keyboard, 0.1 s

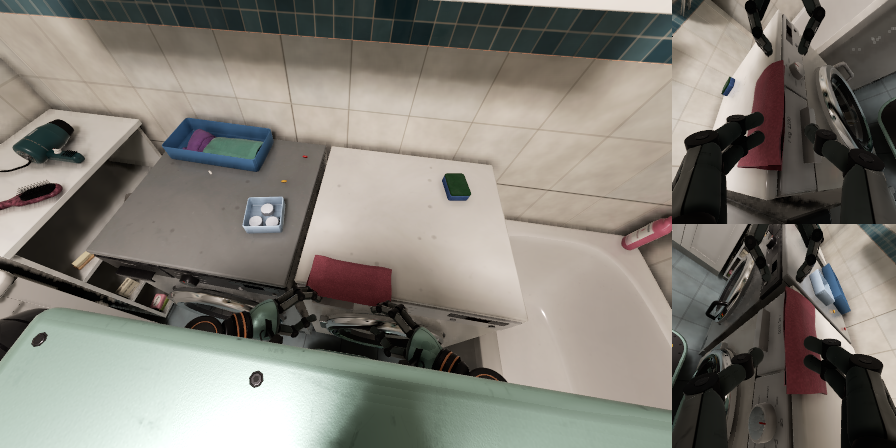R 98 607 120, -68 43 60, 9 -76 64, 44, tips 0 -32 146, 12 30 147, -12 30 146. L -58 607 149, 83 44 34, -14 76 -63, 44, tips 0 31 146, 12 -30 146, -12 -29 146. Base. Head 9 57. Camera 1487, 0 84 54, 100 0 0

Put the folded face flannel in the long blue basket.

R> f7 w1 i3 l1 L> f7 i3
